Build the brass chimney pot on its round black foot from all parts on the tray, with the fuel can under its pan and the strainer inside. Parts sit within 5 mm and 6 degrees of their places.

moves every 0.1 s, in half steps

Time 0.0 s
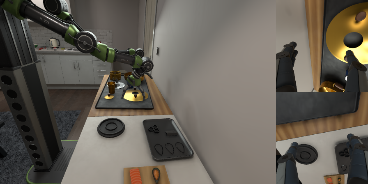C526 R500602446500600500600500498126t500425646i512574647m488574647e437517431 L521601524548588499412548501126t500575645i512426647m488426647e422539525

R493496497 L496498499
R502496484501504496500 L491498507499508502500
R515494459502508490500 L482498521500520504500t500499500i500501500m500501500
R532492426503514482500 L468498539505536504500t500491500i500509500m500509500
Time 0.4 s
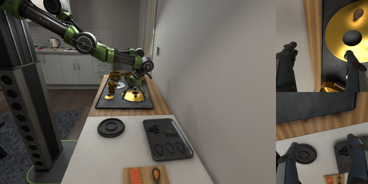C526 R502602443503600500600497496126t500425646i512574647m488574647e436518429 L520601525547588496412547507126t500574646i512427647m488427647e422539526

R544488399503518475500 L454498555507550503500t500488500i500512500m500512500
R545484378502522471500 L446496565511560504500t500489500i500511500m500511500
R541478368501524468500 L442496570516564504500t500489500i500511500m500511500
R534472363499524468500 L444496571521566508500t500489500i500511500m500511500
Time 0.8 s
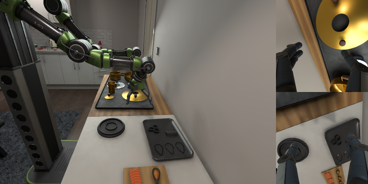C526 R510600424518598501597482484126t500425646i512574647m488574647e432526419 L512601535542590487418544537101t500560646i512442647m488442647e416544530

R528470361499524468500 L445498569525564513500t500489500i500511500m500511500
R521466358497524467500 L448498566525562520500t500489500i500511500m500511500
R514466358497524469500 L449498562524560526500t500499500i500501500m500501500
R505462359495524468500 L452498561525558531500t500491500i500507500m500507500
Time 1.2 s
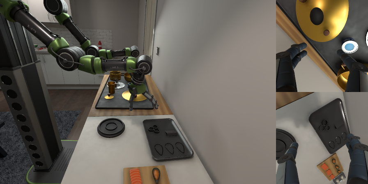C526 R514595401535594496590466472126t500425646i512574647m488574647e425534409 L503601546528595487433529568082t500550646i512451647m488451647e413546532

R498460361494522470500 L452496559523556536500t500497500i500504500m500504500
R489456362492522469500 L454496560523556536500t500496500
R482454363491522471500 L454496560522556532500t500493499i500506499m500506499
R474450364490524471500 L456498554521552525500t500483498i500513499m500513499
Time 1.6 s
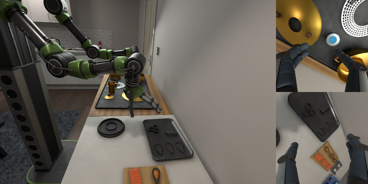C526 R513588379549587488579451463126t500425646i512574647m488574647e417540401 L496601556507600494454508589068t500542646i512458646m488458646e414545533

R466448368489524472500 L460498545517544517500t500495500i500504500m500504500
R458446371489524472500 L471498532511532510500t500506500i500496500m500496500
R450444375487522472500
R443442378486522474500 Li500495500m500495500
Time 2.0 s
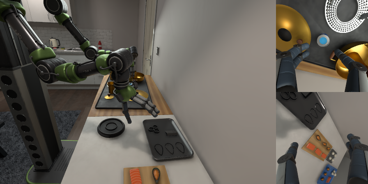C526 R507579358559577476565437457126t500425646i512574647m488574647e409545396 L492601561500600499470501595069t500544645i512457646m488457646e411548533

R437440383486522474500
R433438388486522475500
R427436392484522475500
R421434398483524477500 L497498501
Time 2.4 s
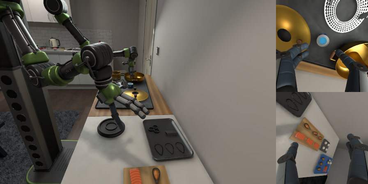C526 R497569339565566463550426456126t500425646i512574647m488574647e400550392 L492601561500600500470500596071t500545645i512457646m488457646e411548533

R414432404483524477500
R409432411482522479500
R405432418482522479500
R411436429482520480500
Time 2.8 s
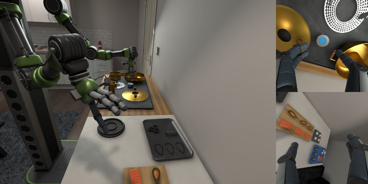C526 R483558324567554449535416458126t500425646i512574647m488574647e391553391 L491601561500600500470500595071t500545645i512457646m488457646e411548533

R423446444485516484500
R444460462489512490500
hold
hold
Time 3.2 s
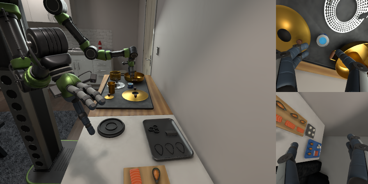C526 R475552318567547442527412461126t500425646i512574647m488574647e386555391 L491601561500600500470500595071t500545645i512457646m488457646e411548533

R494496498498502499500
hold
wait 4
R497496503 L495498502
hold
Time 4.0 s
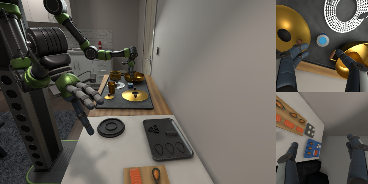C526 R474552318566546441527412461126t500425646i512574647m488574647e386556391 L491601561500600500470500595071t500545645i512457646m488457646e411548533

hold
hold
hold
R497504501 L497504501
R497518501e500518500 L497518501e504516500
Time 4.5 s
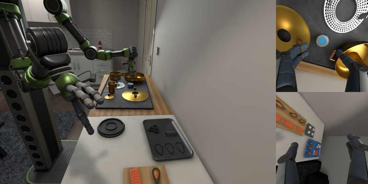C526 R474552318566546441527412461126t500425646i512574647m488574647e386556392 L491601561500600500470500595071t500545645i512457646m488457646e410548533

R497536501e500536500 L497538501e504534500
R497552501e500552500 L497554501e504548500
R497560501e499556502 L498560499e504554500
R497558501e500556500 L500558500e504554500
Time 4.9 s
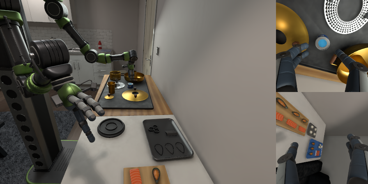C526 R474561318566546441527412461126t500425646i512574647m488574647e385562392 L491610561500600500470500595071t500545645i512457646m488457646e410554533

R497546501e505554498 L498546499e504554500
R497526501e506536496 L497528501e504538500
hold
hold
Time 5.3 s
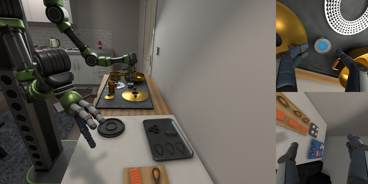C526 R474565318566546441527412461126t500425646i512574647m488574647e386569391 L491614561500600500470500595071t500545645i512457646m488457646e410561533

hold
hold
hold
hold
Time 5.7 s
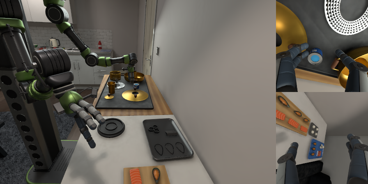C526 R474565318566546441527412461126t500425646i512574647m488574647e386569392 L491614561500600500470500595071t500545645i512457646m488457646e410561533

L500468500500502500500
L502440501500508500500
L509430499500530500500
L515444499500552500500
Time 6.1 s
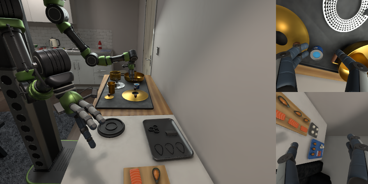C526 R474565318566546441527412461126t500425646i512574647m488574647e386569392 L492607561500600500479500598071t500545645i512457646m488457646e411561533

L524466498500572500500
L529484498500584500500
L530496498500590500500
L530502498501592498500
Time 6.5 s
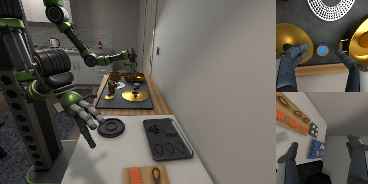C526 R474565318566546441527412461126t500425646i512574647m488574647e386569392 L497604560499600499524501597071t500545645i512457646m488457646e409563533

L530506498501592498500
L530512498501590498500
L530522498501590498500
L530532498501588498500
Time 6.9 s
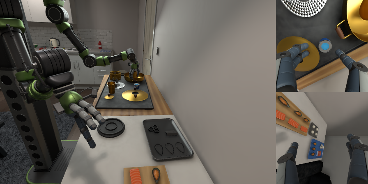C526 R474565318566546441527412461126t500425646i512574647m488574647e386569392 L502606560499600500568501573071t500545645i512457646m488457646e406564533

L524546498499574497500
L517554500499556497500
L510544502499534497500
hold
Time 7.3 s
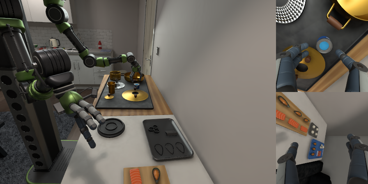C526 R474565318566546441527412461126t500425646i512574647m488574647e386569392 L505614560500600500587500550071t500545645i512457646m488457646e405564535

L500508500
hold
hold
L504522501t500499500
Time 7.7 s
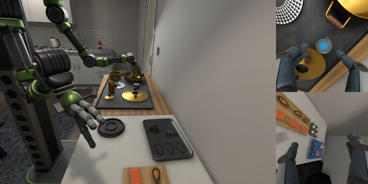C526 R474565318566546441527412461126t500425646i512574647m488574647e386569392 L506615560500600500587500548071t500545645i512457646m488457646e405565535

L512544502t500495500i500504500m500504500
L511560504t500497500i500502500m500502500
L507560503t500493500i500505500m500505500
L501544503t500500501i500501500m500501500
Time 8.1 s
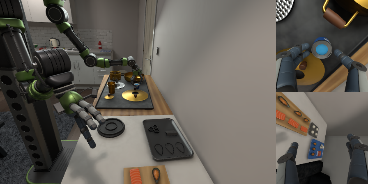C526 R474566318566546441527412461126t500425646i512574647m488574647e386569392 L507624560500600500587500549063t500540645i512460647m488460647e407563535

L497524501t500501500
Li500499500m500499500
Lt500495500i500504500m500504500
Lt500488500i500512500m500512500
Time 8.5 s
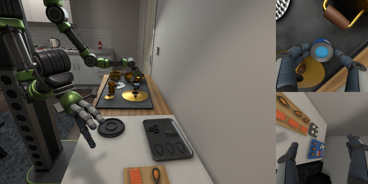C526 R474565318566546441527412461126t500425646i512574647m488574647e386569392 L507626560500600500587500549061t500539646i512461647m488461647e407563535

Lt500488500
Lt500498500i500502500m500502500
Lt500494498i500503499m500503499
Lt500488497i500508498m500507498
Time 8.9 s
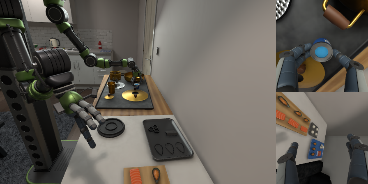C526 R474566318566546441527412461126t500425646i512574647m488574647e386569392 L507626560500600500587500549050t500534645i512466647m488467647e407563535

Lt500484496i500512498m500511498
Li500512498m500511498
Lt500484496i500515497m500514497
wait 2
L498470499
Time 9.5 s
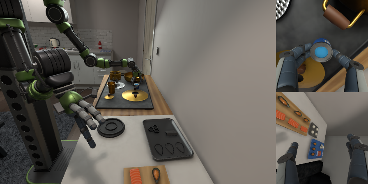C526 R474565318566546441527412461126t500425646i512574647m488574647e386569392 L507626560500600500587500549048t500532645i512467646m488467646e407563535

L498442499
L495416490500502500500
L491408473500504500500
L482420440500510500500
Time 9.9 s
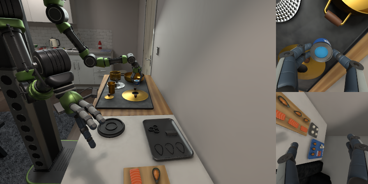C526 R474565318566546441527412461126t500425646i512574647m488574647e386569392 L507615559500600500588500548048t500532645i512467646m488467646e406564535

L475438407500516500500
L467458381500522500500
L464472367500524500500
L462480362500526500500
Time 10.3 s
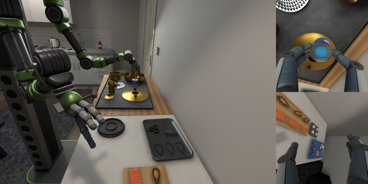C526 R474566318566546441527412461126t500425646i512574647m488574647e386569392 L502607539501600500593499537048t500532645i512467646m488467646e401567529

L460488359499526502500
R497498501 L460492361499526502500
L462494360499524502500
L460498359500524500500
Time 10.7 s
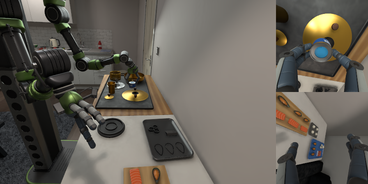C526 R474566318566546441527412461126t500425646i512574647m488574647e386569392 L496606517500600501597500524048t500532645i512467646m488467646e396569523

L460498359498526499500
L460500359498526499500
L460502361497526501500
L462502362497526501500
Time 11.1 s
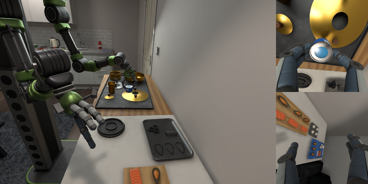C526 R474566318566546441527412461126t500425646i512574647m488574647e386569392 L490606494500600500600500510048t500532645i512467646m488467646e392571517

L462504362499526502500
L462504360500524500500
L460504359500524500500
L460506359498524499500
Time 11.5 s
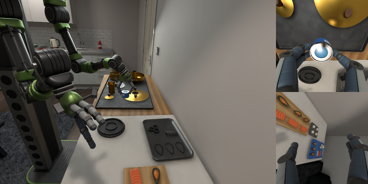C526 R474566318566546441527412461126t500425646i512574647m488574647e386569392 L485607471500600501600500496048t500532645i512467646m488467646e391570511

L460506361498526499500
L460506361498526499500
L462508362498526499500
L460510361497526501500
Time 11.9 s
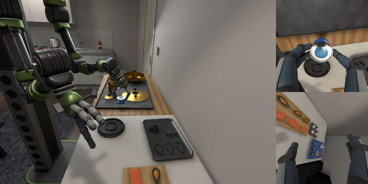C526 R474566318566546441527412461126t500425646i512574647m488574647e386569392 L479609448500600501598500482048t500532645i512467646m488467646e392568503

L462510360498526499500
L460512359498524499500
L462516362500524500500
L461520364500524500500
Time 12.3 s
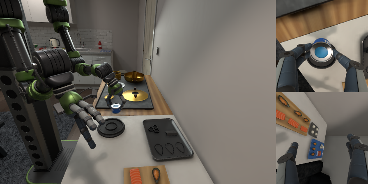C526 R474566318566546441527412461126t500425646i512574647m488574647e386569392 L473611426500600501595500468048t500532645i512467646m488467646e394564493

L464526373498524499500
L469534399498520499500
L478538428497514501500
L487528461
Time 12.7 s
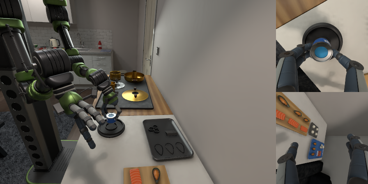C526 R474566318566546441527412461126t500425646i512574647m488574647e386569392 L469617409500600501591500459048t500532645i512467646m488467646e396558483

hold
L497504497
L497500501
hold
hold
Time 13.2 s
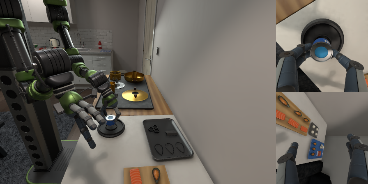C526 R474566318566546441527412461126t500425646i512574647m488574647e386569392 L468618408500600500591500458048t500532645i512467646m488467646e396557482

L499508502
L502520501
L502530501
L502532501
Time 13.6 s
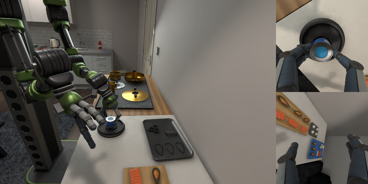C526 R474566318566546441527412461126t500425646i512574647m488574647e386569392 L468621408499600500591500458048t500532645i512467646m488467646e397557481

L499524502
hold
hold
hold
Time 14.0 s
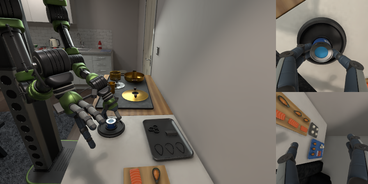C526 R474566318566546441527412461126t500425646i512574647m488574647e386569392 L469624408500600500591500458048t500532645i512467646m488468646e397556481

hold
Lt500489498i500510498m500509499
Lt500510503i500490503m500492502
Lt500537501i500461499m500465501
Lt500560488i500445491m500441489
Lt500558480i500450485m500441481
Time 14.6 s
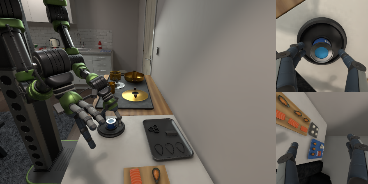C526 R474566318566546441527412461126t500425646i512574647m488574647e386569392 L469624408499600500591501458112t500565647i512435647m488437648e397556481

Lt500534483
Lt500516489i500480488m500482488
Lt500507494i500488491
hold
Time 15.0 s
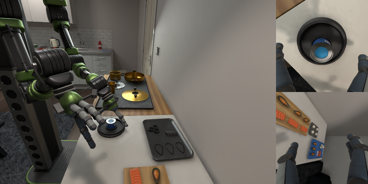C526 R474566318566546441527412461126t500425646i512574647m488574647e386569392 L469624408500600500591500458126t500600629i512400631m488399630e397556481

L498488510501498498500t500503498
L496468522501496498500m500499499
L492452550500490500500t500490507i500509505m500509505
L488446583500484500500t500487509i500513508m500513508
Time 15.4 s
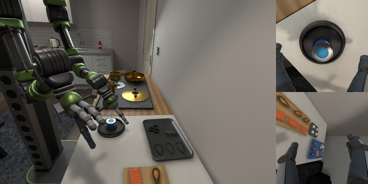C526 R474566318566546441527412461126t500425646i512574647m488574647e386569392 L468621411500600500592500460126t500601628i512402631m488400630e396558483

L485448614500478500500i500513509m500513508
L484456635500472500500t500491506i500510507m500511507
L483462643500470500500m500506504
L482468645500470500500t500495504m500505504
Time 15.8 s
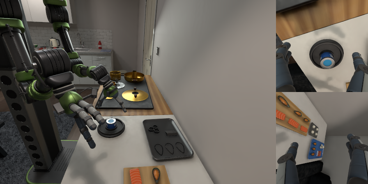C526 R474566318566546441527412461126t500425646i512574647m488574647e386569392 L467613430500600499596500473126t500588638i512415640m488414639e389567496

L482472647502470501500t500498501i500503502m500501501
L482474647502470501500t500493503i500507503m500505502
L481476649502468501500t500498501i500501500m500502501
L481478649502468501500i500499499
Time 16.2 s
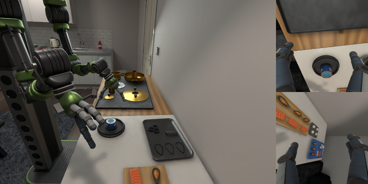C526 R474566318566546441527412461126t500425646i512574647m488574647e386569392 L464609453500600499599500489126t500582641i512420643m488418641e381573508

L481480649502468501500m500499500
L481480649502470501500t500501500
L484482648502470501500i500499500
L484482648502470501500
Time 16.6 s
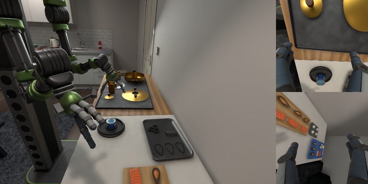C526 R474566318566546441527412461126t500425646i512574647m488574647e386569392 L461606476500600500600500506126t500584640i512417641m488417641e373576518

L482484647500470500500
L481484649500470500500
L481484649500470500500
L481484649502468501500
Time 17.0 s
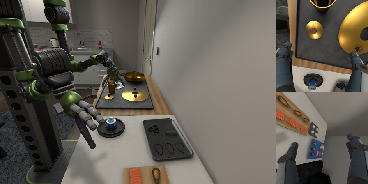C526 R474566318566546441527412461126t500425646i512574647m488574647e386569391 L459603500500600499597500523126t500584640i512417641m488417641e365577524

L481486649502468501500
L482486647502468501500
L482488647502470501500
L482486647503470499500
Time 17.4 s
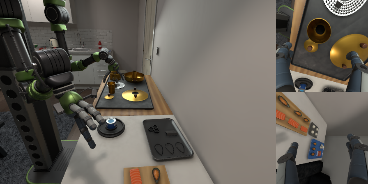C526 R474566318566546441527412461126t500425646i512574647m488574647e386569391 L456601523500600499592501540126t500584640i512417641m488417641e360577526

L481488649503470499500
L481488649503470499500
L481490649502468501500
L483490649502468501500
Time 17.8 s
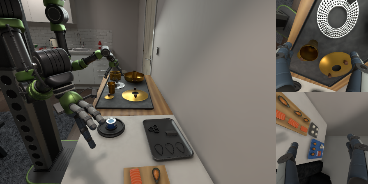C526 R474566318566546441527412461126t500425646i512574647m488574647e386569391 L454599547500600499584500554126t500584640i512417641m488417641e360577526

L483490649502468501500
L483492649502470501500
L483492649502470501500
L481494649502470501500
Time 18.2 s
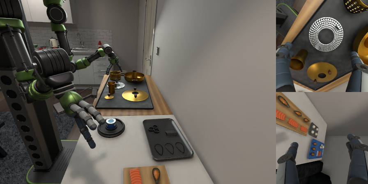C526 R474566318566546441527412461126t500425646i512574647m488574647e386569391 L452598567500600499575501566126t500584640i512417641m488417641e365577529

L481496649503468499500
L481498649503468499500
L481500649502470501500
L481504649502470501500
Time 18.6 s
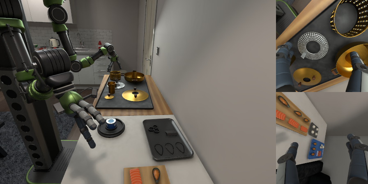C526 R474565318566546441527412461126t500425646i512574647m488574647e386569391 L449598594500600499561500580126t500584640i512417641m488417641e372576535

L482510645502470501500
L483518643503470499500
L484530622501474498500
L487540591501480498500
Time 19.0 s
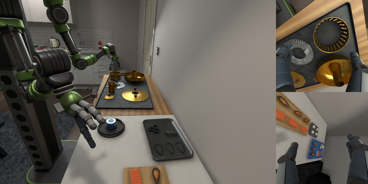C526 R474565318566546441527412461126t500425646i512574647m488574647e386569391 L447601617500600499547501588126t500584640i512417641m488417641e379573545

L492540557502488501500
L494526528502494501500
L497514509
hold
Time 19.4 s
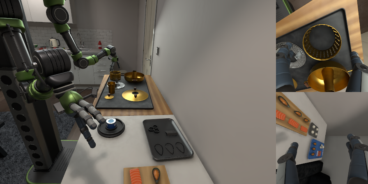C526 R474565318566546441527412461126t500425646i512574647m488574647e386569391 L446606624500600500542500591126t500584640i512417641m488417641e380572548

hold
hold
L498498499
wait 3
L498498499
hold
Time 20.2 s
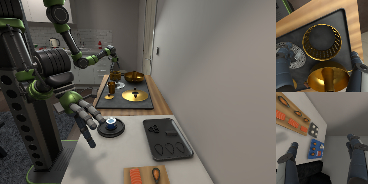C526 R474565318566546441527412461126t500425646i512574647m488574647e386569391 L446606624500600500542500591126t500584640i512417641m488417641e380572548

hold
L498522499t500498501i500501500m500501500
L496544499t500492503i500505502m500505502
L494560498t500496502i500503502m500503502
L496560499t500496502i500502501m500502501
